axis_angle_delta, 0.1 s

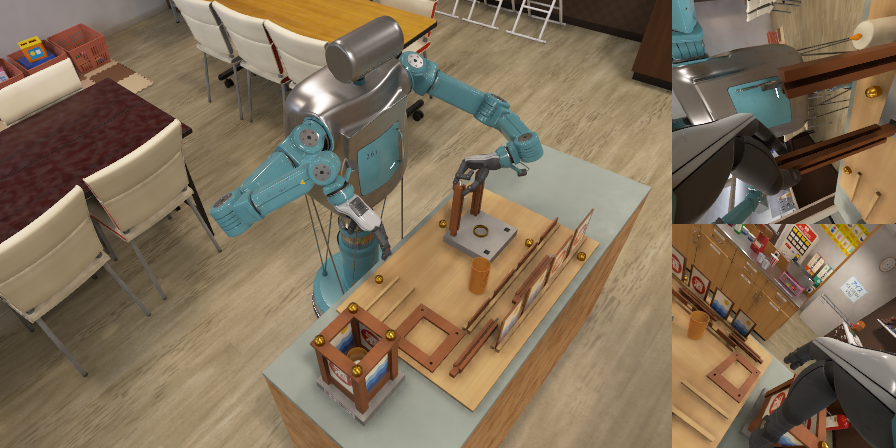R 400 -360 1156, 1 0 -100, 100 0 1, 96, tips 15 -12 123, 21 106 124, 4 106 125. L 409 41 1040, -4 -85 -52, 100 -3 -4, 8, tips 16 -31 124, 16 -63 125, 6 -45 63. Base. Camera 973 -955 2101, -52 45 -73, 73 68 -10

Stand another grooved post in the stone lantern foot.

right position: 0.0 0.0 0.0
left position: 0.0 -0.1 -0.2; rotation: 0.98 0.06 -0.16 2.2; gripper: 0.0; thumb: 0.3 -2.3 -0.8; index: 0.3 2.2 -0.8; middle: 0.0 0.0 0.0
base: 0.0 0.0 0.0
